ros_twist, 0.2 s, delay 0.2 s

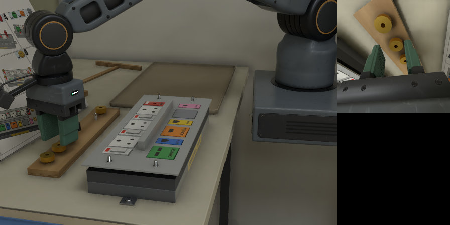R 531 387 51, -1 0 -100, 93 -36 -1, 38. Base. Camera 189 1116 381, 17 -92 -35, -98 -18 -1

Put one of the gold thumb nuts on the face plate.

twist: {linear: {x: 0.007, y: -0.003, z: -0.040}, angular: {x: 0.00, y: 0.00, z: 0.00}}
gripper: {position: 0.038}
cmd_vel: {linear: {x: 0.000, y: 0.000}, angular: {z: 0.00}}
